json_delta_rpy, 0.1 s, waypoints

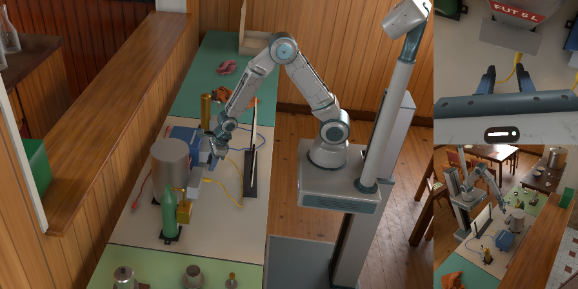R 535 68 936, 27 8 -96, 34 -94 1, 36. Base. Camera 333 1399 2045, 11 -80 -60, -99 -15 3

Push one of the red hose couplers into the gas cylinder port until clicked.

{"arm": {"position": {"x": 29.7, "y": 35.2, "z": 64.3}, "rotation": {"roll": -1.5, "pitch": 3.0, "yaw": 28.9}}, "base": {"forward": 0.3, "left": 0.0, "turn_left": 0.0}}
